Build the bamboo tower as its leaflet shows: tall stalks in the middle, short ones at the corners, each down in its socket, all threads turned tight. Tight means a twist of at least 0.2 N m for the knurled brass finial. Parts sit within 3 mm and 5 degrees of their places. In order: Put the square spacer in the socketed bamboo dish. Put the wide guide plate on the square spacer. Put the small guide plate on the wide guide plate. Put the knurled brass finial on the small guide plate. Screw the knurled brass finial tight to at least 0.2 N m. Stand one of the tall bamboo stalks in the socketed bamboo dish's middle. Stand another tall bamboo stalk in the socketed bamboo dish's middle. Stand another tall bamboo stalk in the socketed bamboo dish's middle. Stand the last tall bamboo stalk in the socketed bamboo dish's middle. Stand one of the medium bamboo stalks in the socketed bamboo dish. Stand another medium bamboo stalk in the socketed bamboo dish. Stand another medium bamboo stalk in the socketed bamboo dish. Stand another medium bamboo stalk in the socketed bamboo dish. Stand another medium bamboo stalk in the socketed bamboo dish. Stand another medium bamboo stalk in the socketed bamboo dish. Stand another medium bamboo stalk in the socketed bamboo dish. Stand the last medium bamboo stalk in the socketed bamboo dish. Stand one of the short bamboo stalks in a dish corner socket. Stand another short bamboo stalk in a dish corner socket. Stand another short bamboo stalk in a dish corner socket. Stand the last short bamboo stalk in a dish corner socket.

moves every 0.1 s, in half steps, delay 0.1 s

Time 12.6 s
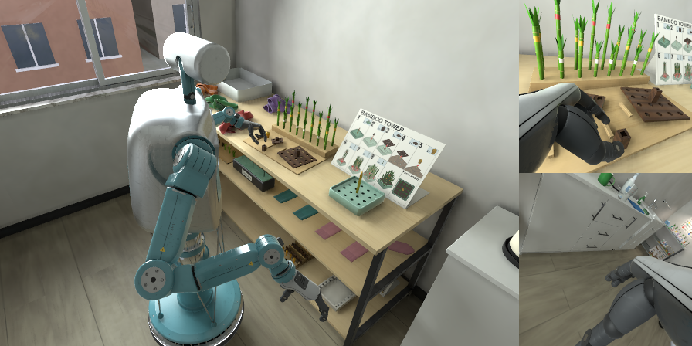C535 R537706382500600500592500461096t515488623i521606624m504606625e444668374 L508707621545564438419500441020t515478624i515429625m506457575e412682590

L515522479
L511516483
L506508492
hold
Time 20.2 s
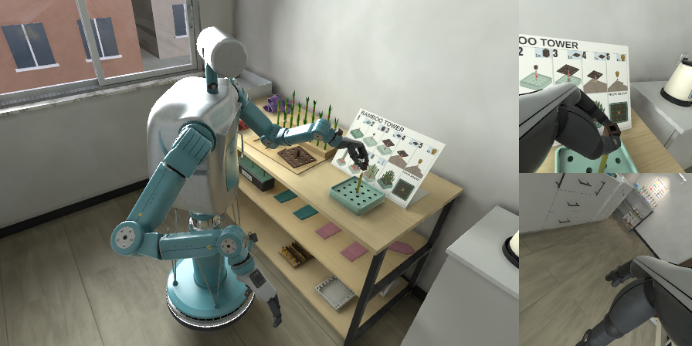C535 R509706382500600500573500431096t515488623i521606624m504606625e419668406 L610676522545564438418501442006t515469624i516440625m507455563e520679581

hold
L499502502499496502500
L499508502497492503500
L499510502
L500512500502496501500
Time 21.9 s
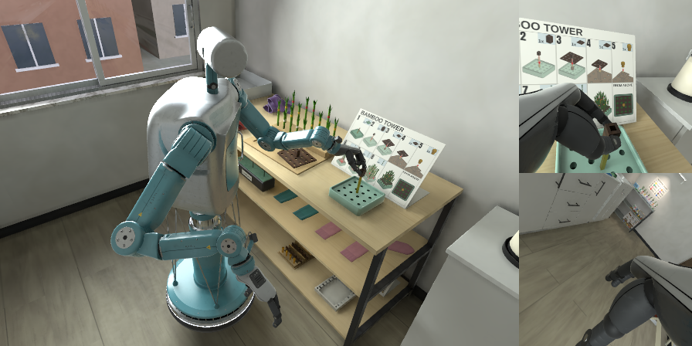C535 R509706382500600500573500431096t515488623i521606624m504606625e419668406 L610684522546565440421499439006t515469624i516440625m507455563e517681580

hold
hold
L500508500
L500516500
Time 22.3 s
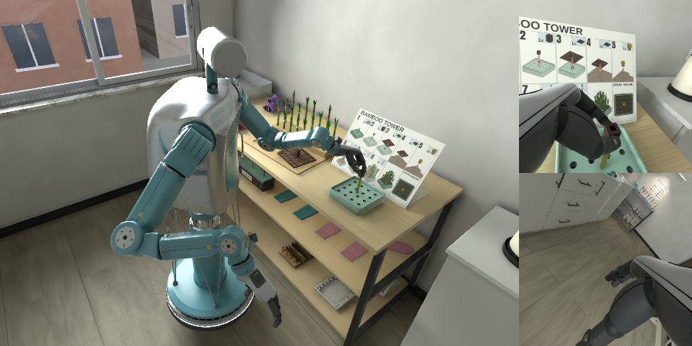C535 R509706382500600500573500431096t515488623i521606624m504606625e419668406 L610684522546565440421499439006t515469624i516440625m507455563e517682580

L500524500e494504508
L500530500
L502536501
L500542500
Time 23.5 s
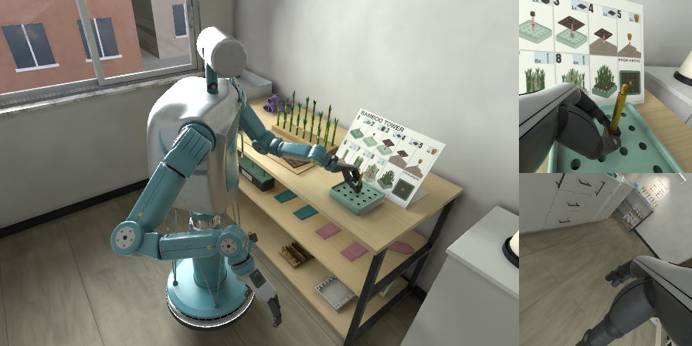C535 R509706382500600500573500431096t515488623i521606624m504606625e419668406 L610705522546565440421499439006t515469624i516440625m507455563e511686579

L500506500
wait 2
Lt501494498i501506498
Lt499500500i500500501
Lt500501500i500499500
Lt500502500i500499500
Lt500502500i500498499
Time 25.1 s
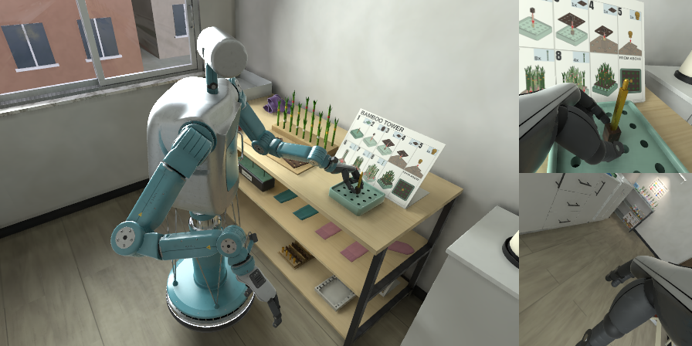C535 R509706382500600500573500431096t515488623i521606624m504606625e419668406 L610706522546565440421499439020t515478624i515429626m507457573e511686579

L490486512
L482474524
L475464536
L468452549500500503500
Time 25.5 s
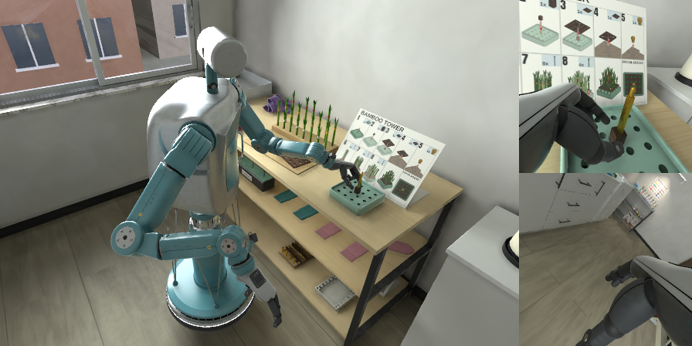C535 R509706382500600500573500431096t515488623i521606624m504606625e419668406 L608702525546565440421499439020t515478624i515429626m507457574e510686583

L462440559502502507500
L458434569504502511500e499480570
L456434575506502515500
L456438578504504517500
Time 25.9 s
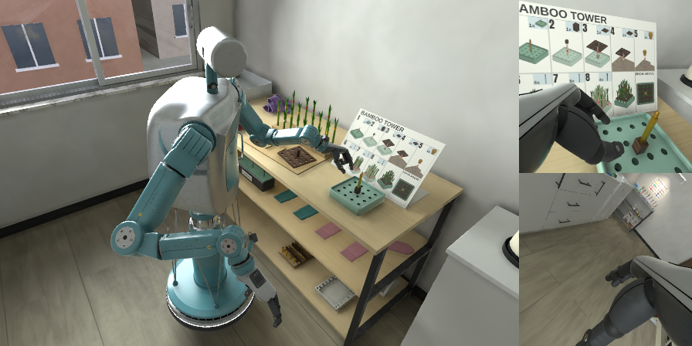C535 R509706382500600500573500431096t515488623i521606624m504606625e419668406 L599690539542568441421496439020t515478624i515429626m507457574e507685595

L455442582504504517500
L454448587506504515500
L452454590507504514500
L450466591508504512500
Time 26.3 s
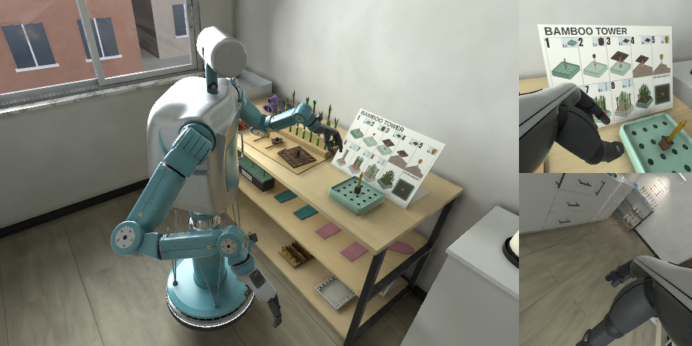C535 R509706382500600500573500431096t515488623i521606624m504606625e419668406 L589678556533574442420489441020t515478624i515429626m507457574e506679609

L449480596507504511500e451460584
L448496597505504507500e428462583
L447508596504504501500e406468573
L445522592504504498500e390480554
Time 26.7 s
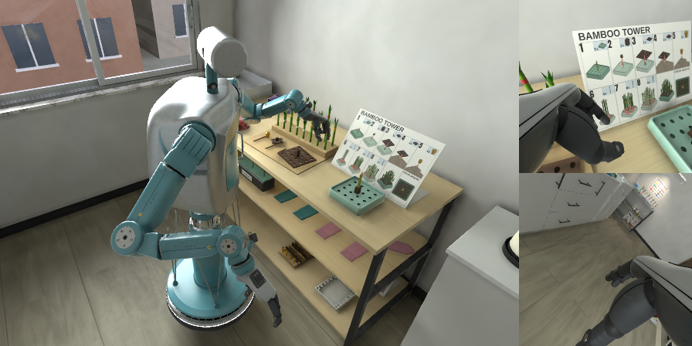C535 R509706382500600500573500431096t515488623i521606624m504606625e419668406 L577675576527579444419487442020t515478624i515429626m507457574e495671626

L446534588504506495500e378494531
L445546585504504493500
L442552582505502491500
L439552577505502491500
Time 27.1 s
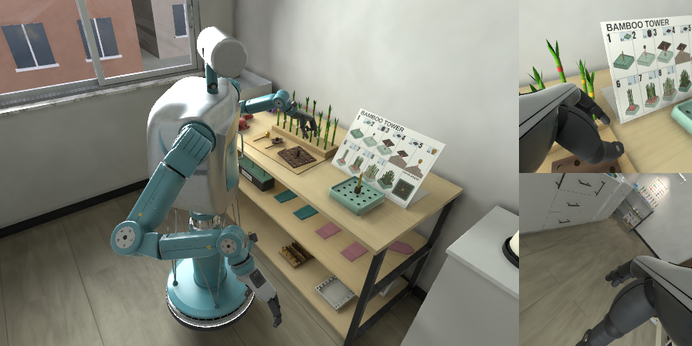C535 R509706382500600500573500431096t515488623i521606624m504606625e419668406 L565683594529579445417493445020t515478624i515429626m507457574e470669633

L434548567503502490500
L436546549504502493500
L448542522504502495500
L469536500
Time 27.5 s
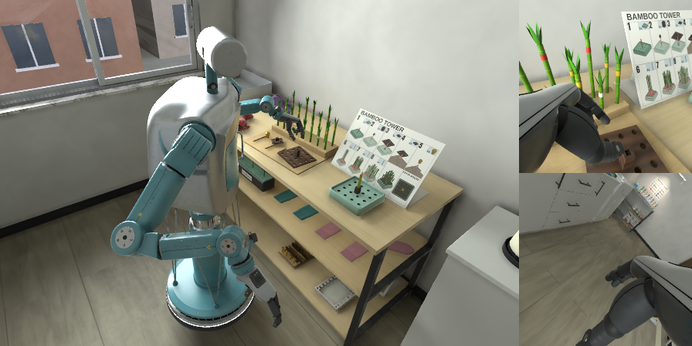C535 R508706382500600500573500431096t515488623i521606624m504606625e419668406 L552693606533578447415499447020t515478624i515429626m507457574e446670627

L490530490501500498500
L502520488
L504508493
hold
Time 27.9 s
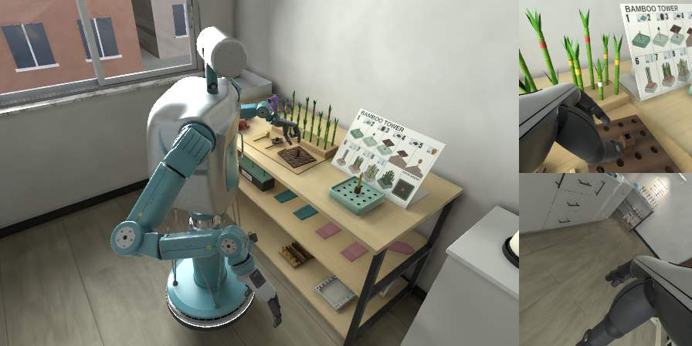C535 R509706382499600500573500431096t515488623i521606624m504606625e419668406 L550698605534578448415501447020t515478624i515429626m507457574e440671623

hold
hold
L505514491
L511528483
L513534477
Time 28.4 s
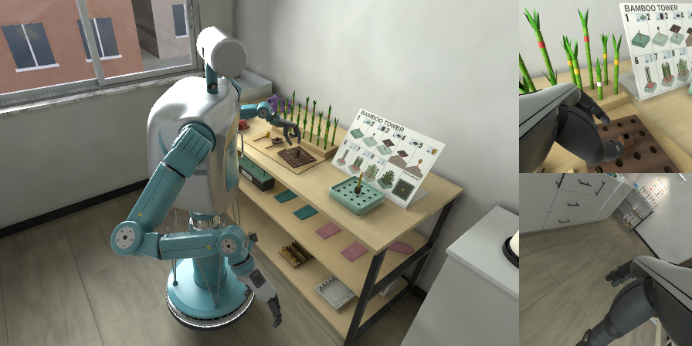C535 R509706382500600500573500431096t515488623i521606624m504606625e419668406 L550699604534578448415501447020t515478624i515429626m507457574e441672622

L513532477
L511528481
L509520486
L505510494
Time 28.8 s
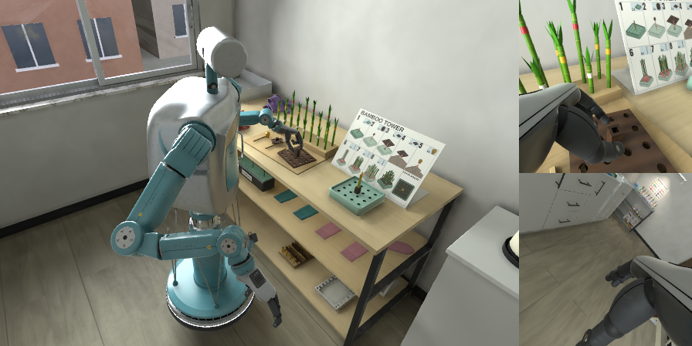C535 R509706382499600500573500431096t515488623i521606624m504606625e419668406 L553706600534578448415501447020t515478624i515429626m507457574e444677619

L501504498
hold
hold
Lt500497500i500504500
Lt500495500i500506500
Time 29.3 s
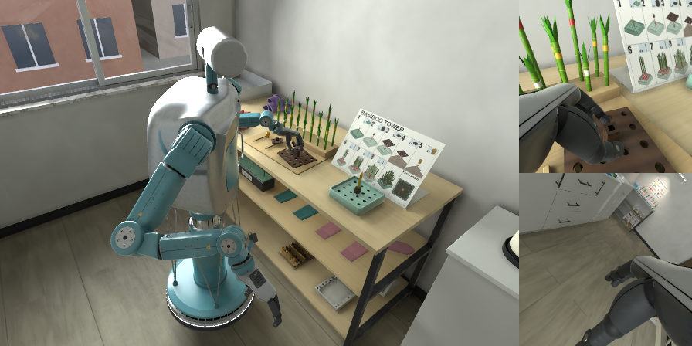C535 R509706382500600500573500431096t515488623i521606624m504606625e419668406 L554707599534578448415501447020t515478624i515429626m507457574e444678618

Li500506500
Lt500496500i500506500
Lt499496500i500506500
Lt500496500i501506500
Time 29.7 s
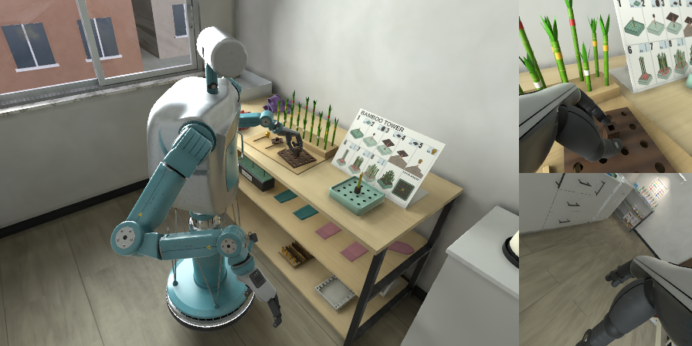C535 R509706382500600500573500431096t515488623i521606624m504606625e419668406 L554707599534578448415501447011t516473624i515436626m507457574e444677618

Lt500496500i501507500
Lt500496500i500502499
Lt500494498i501509497m500500499
Lt501486495i502515494m500500497
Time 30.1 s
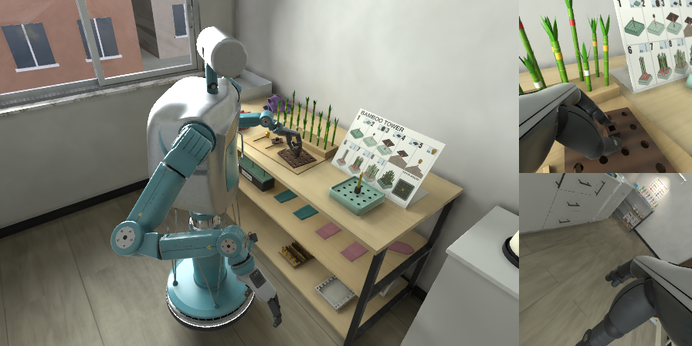C535 R509706382500600500573500431096t515488623i521606624m504606625e419668406 L554707599534578448415501447007t515470625i515439626m507457574e444677618

L500498500t502480492i504522491
L500486500t502480493i504520492m500500497
L502470501i504520492m500500497
L511454499i503521492m500500497
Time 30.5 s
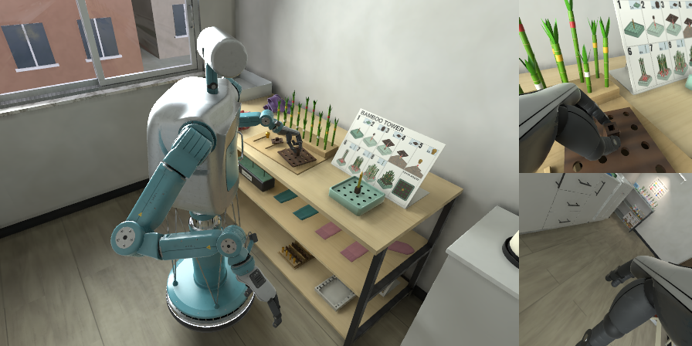C535 R509706382500600500573500431096t515488623i521606624m504606625e419668406 L554705599534578448415501447005t515469624i517441626m507457571e444677618

L526444493m500500497
L553448477
L577458457498498499500t504481494m500500497
L582462438498496499500
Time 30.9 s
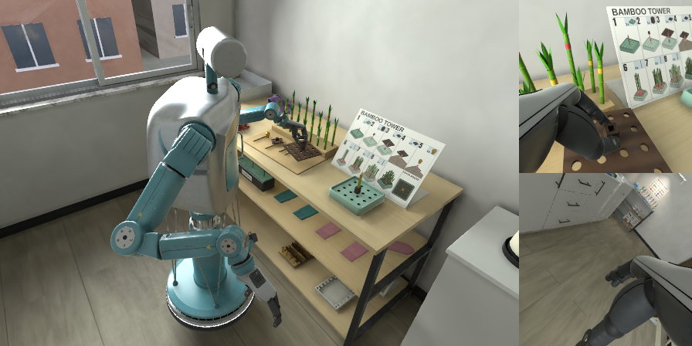C535 R508706382499600500573500431096t515488623i521606624m504606625e419668406 L562695595534578448415501447005t514469624i516441626m507457567e453678622

L574462423498496499500m500500497
L563460415498496499500
L556458411498496499500
L552456408497496497500t503480493m500499498
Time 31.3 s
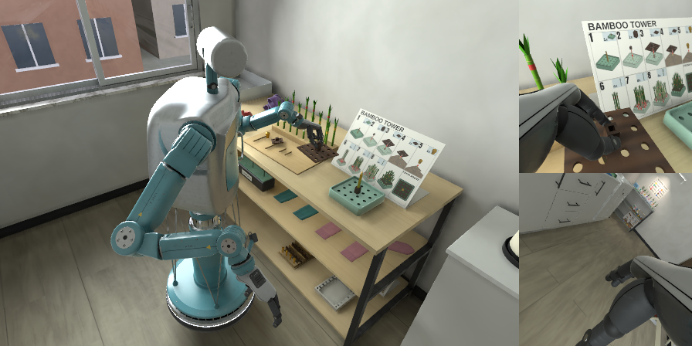C535 R509706382499600499573500431096t515488623i521606624m504606625e419668406 L577687579536577448417500444005t515469624i516442626m507457564e476684617

L551454407
L549456406498498499500
L549456406498496499500
L549458406497496497500e584486427
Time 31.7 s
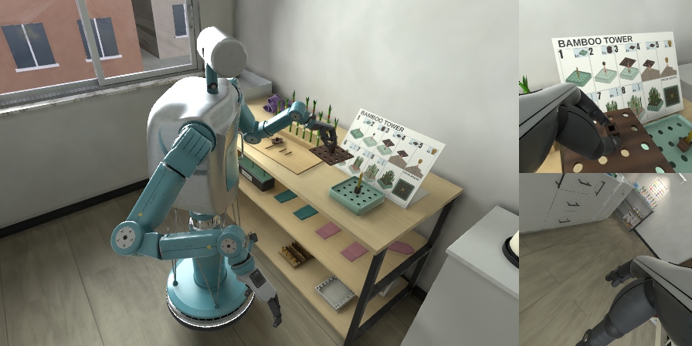C535 R509706382499600499573500431096t515488623i521606624m504606625e419668406 L588678560538576448419500442006t515469624i516442626m507456563e498686604

L551458407
L551458407497498497500
L552460406497496497500
L551468407e566454445
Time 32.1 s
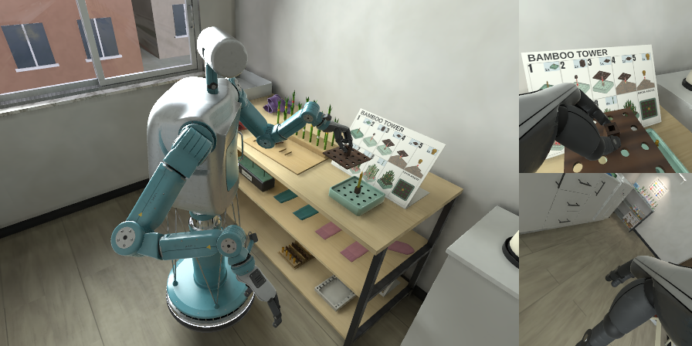C535 R509706382499600499573500431096t515488623i521606624m504606625e419668406 L600669540540575447420500440006t515469624i516441626m507456563e515682587

L549478413498498499500e563444471
L542502434498496499500e542458483
L528526453e521476494
L515536476e503496505
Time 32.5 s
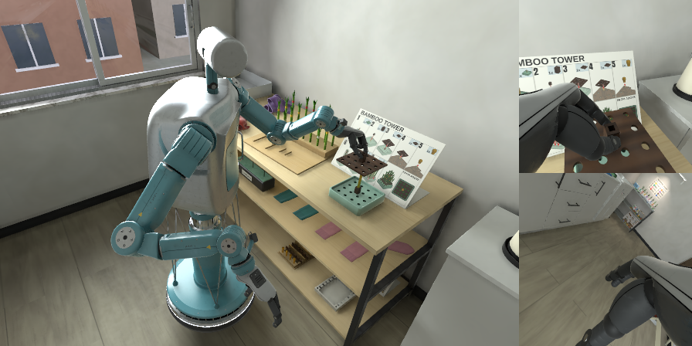C535 R509706382499600500573500431096t515488623i521606624m504606625e419668406 L609667523542574448422501438006t515469624i516441626m507456563e527672578

L505530494498500499500e494506508
L499518502
hold
hold
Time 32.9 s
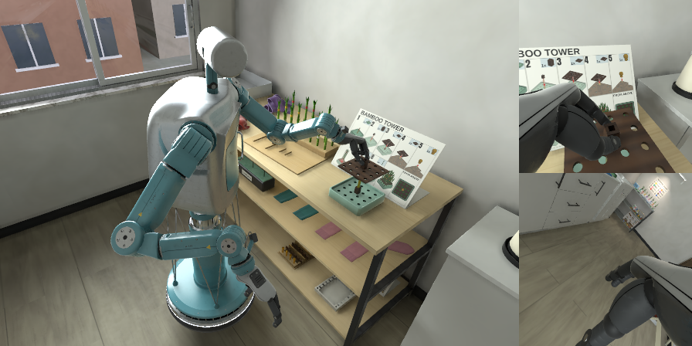C535 R509706382500600500573500431096t515488623i521606624m504606625e419668406 L611672521542574448422501438006t515469624i516441626m507456563e527672579

hold
L500504500500498500500
L499508502500494500500
L499510502502492501500
L500510500
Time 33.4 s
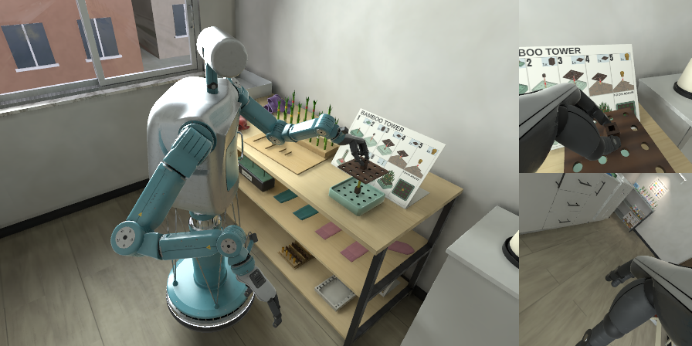C535 R509706382499600500573500431096t515488623i521606624m504606625e419668406 L610673522543574448423501436006t515469624i516441626m507456563e527673578

L500512500
L500512500
L500512500
L500510500
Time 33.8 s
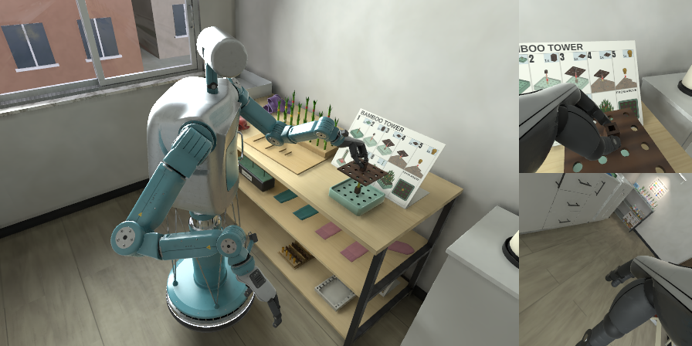C535 R509706382499600500573500431096t515488623i521606624m504606625e419668406 L610675522544574450424501435006t515469624i516441626m507456563e526673578

L500510500
L500512500
L500512500
L499512502
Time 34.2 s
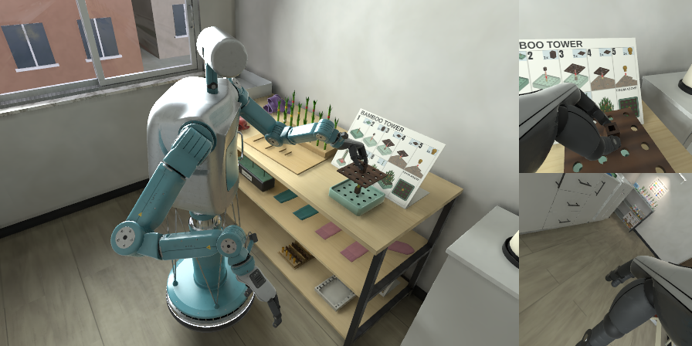C535 R509706382500600500573500431096t515488623i521606624m504606625e419668406 L611677522544574450424501435006t515469624i516441626m507456563e525674578

L499510502
L500510500
L500510500
hold
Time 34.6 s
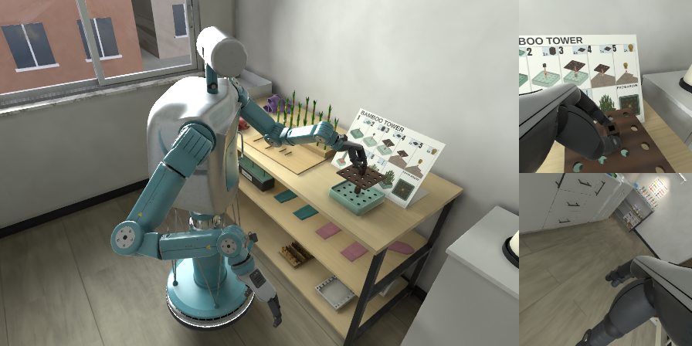C535 R509706382500600500573500431096t515488623i521606624m504606625e419668406 L610680522544574450424501435006t515469624i516441626m507456563e524675578

Lt504480494i503520492m500499500
hold
hold
L500506500
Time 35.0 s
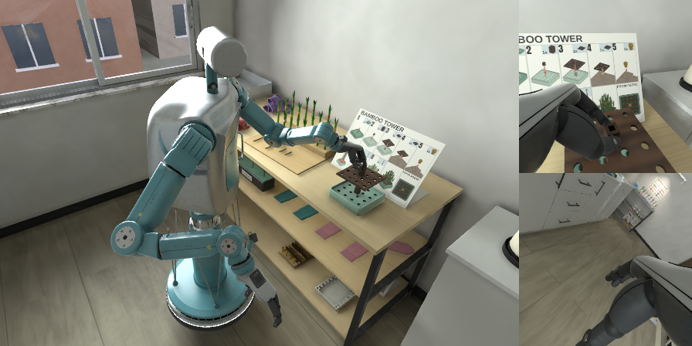C535 R509706382500600500573500431096t515488623i521606624m504606625e419668406 L610681522544574450424501435006t516469624i516441626m507455563e524676578

L500514500
L500522500
L500526500
L500530500
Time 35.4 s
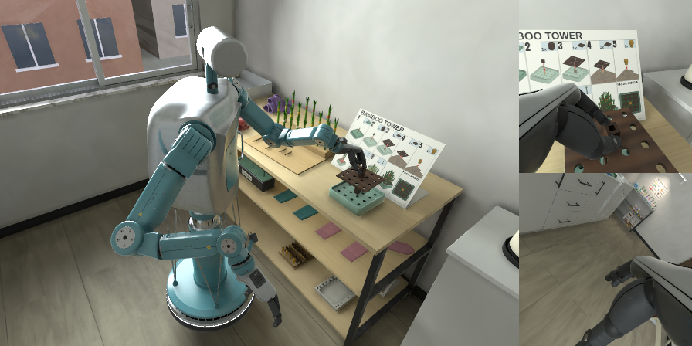C535 R509706382499600500573500431096t515488623i521606624m504606625e419668406 L610683522544575450424501435006t516469624i516441626m507455563e523676578

L500532500e492508506
L500532500e492506506
L500530500e492506504
L500524500
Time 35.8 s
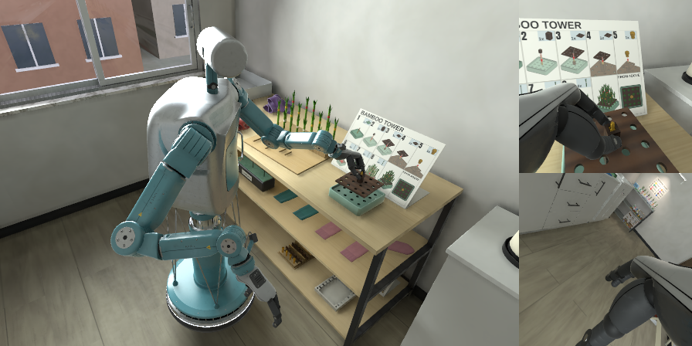C535 R509706382500600500573500431096t515488623i521606624m504606625e419668406 L611690522544574450424501435006t516470624i516442626m507455563e521678579

L500520500
L500512500
L500508500
L500504500
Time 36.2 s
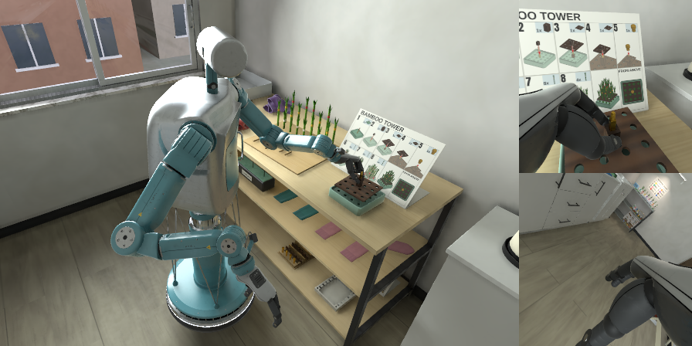C535 R509706382499600500573500431096t515488623i521606624m504606625e419668406 L611694522544574450424501435007t516470624i516442626m507455563e520679579

hold
hold
L500502500t501489497i502510497
Lt499500500i500501500
Lt500501500i500499500
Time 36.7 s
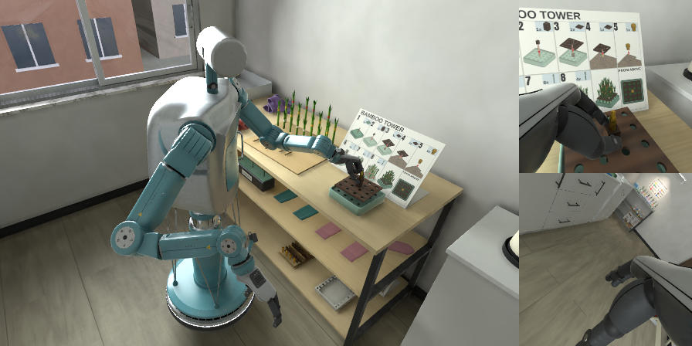C535 R509706382500600500573500431096t515488623i521606624m504606625e419668406 L610695522544574450424501435007t516470624i516441626m507455563e520679579

Lt500502500i500499500
Lt500502500i499498500
Lt500502500i499497500
Lt500507499i500490499m500502503
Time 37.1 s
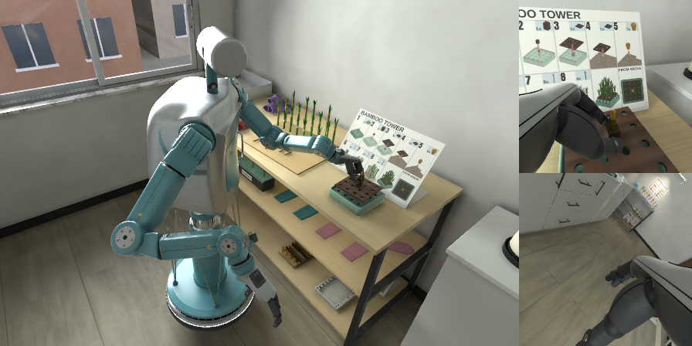C535 R509706382500600500573500431096t515488623i521606624m504606625e419668406 L610695522544575450424501435011t516473625i515439626m507455563e520679579

Lt500507500i500490500m500501504
Lt499504500i500492500m499501507
Li500497500m499500506
Lm500500506
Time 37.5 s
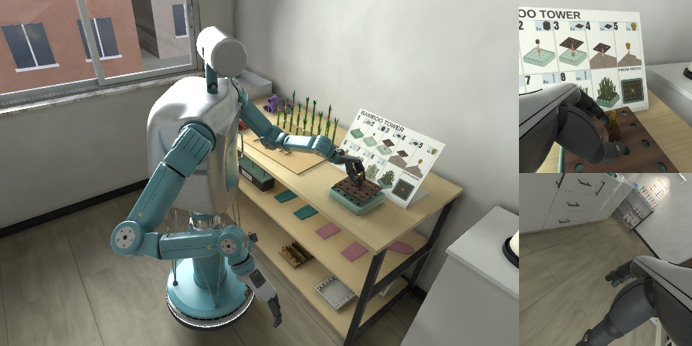C535 R509706382500600500573500431096t515488623i521606624m504606625e419668406 L610695522544574450424501435021t516479624i515429626m506456568e520679579

Lt500499500m500500502
L497494503m500500502
L491484511m500500502
L483472520
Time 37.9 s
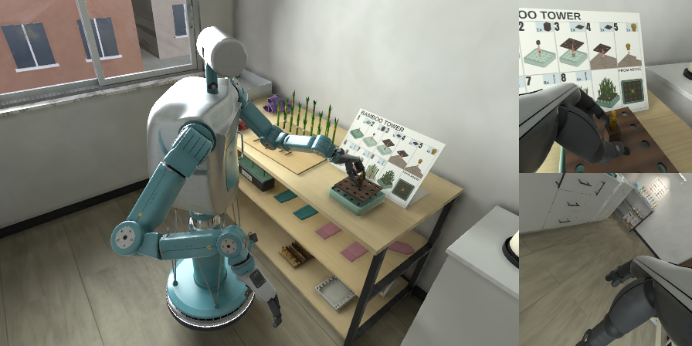C535 R509706382499600500573500431096t515488623i521606624m504606625e419668406 L610694522544574450424501435020t515478624i515429625m506456572e520679579

L474460531m500500502
L465456546500502503500
L455460564502506507500e489496566
L449470580504510511500e484492583
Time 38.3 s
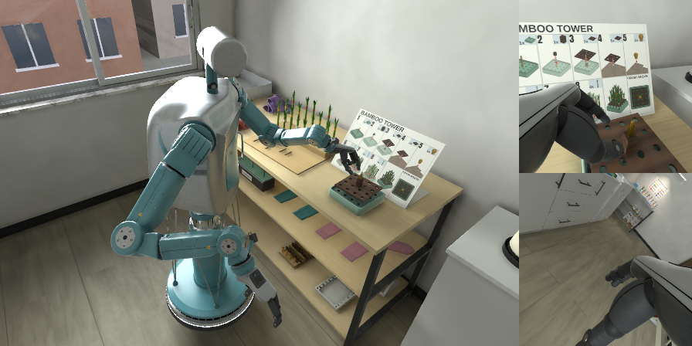C535 R509706382500600500573500431096t515488623i521606624m504606625e419668406 L604686530543575449424500435020t515478624i515429625m506457574e518680586

L448482592503512515500e474488590
L446492593503512518500e466484591
L443498593503514518500
L442504595503516515500
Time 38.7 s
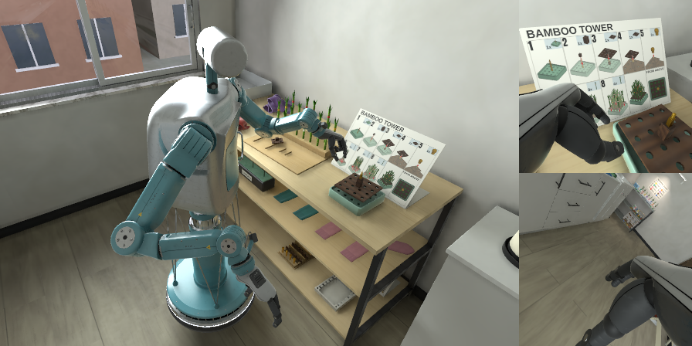C535 R509706382500600500573500431096t515488623i521606624m504606625e419668406 L592682549531580448419493442020t515478624i515429625m506457574e513678604

L442508595503516515500
L441508594501516514500
L442508592500516513500
L442510592500516510500
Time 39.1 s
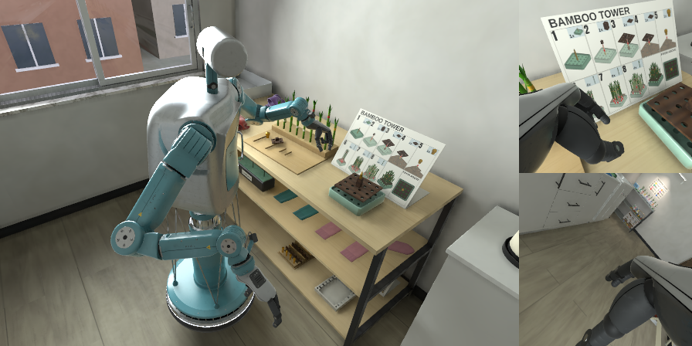C535 R509706382500600500573500431096t515488623i521606624m504606625e419668407 L578684568516583446414486451020t515478624i515429625m506457574e500672623

L442512592499516507500
L440512591497516503500
L442512589498516499500e393476529
L440516591498516496500e394502503
